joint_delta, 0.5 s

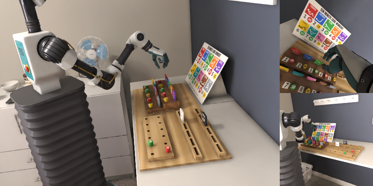R joints 40 -7 90 -29 -95 29, 586 -255 1118, 6 -2 -100, 79 -62 6, 16, tips 15 31 124, 24 63 125, 6 62 125, -10 40 66, -21 39 60. Torso joints 457. Base. Camera -369 -1333 1574, 53 75 -39, 78 -62 -12

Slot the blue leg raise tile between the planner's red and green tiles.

done
